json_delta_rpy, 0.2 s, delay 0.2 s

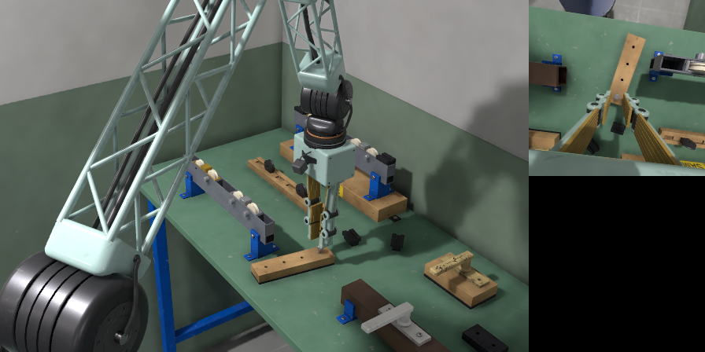R 747 180 82, 0 0 -100, 23 97 0, 29. Base. Camera -284 -630 991, 62 60 -50, 69 -72 0

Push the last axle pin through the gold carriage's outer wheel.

{"arm": {"position": {"x": -0.2, "y": 0.3, "z": -3.6}}}
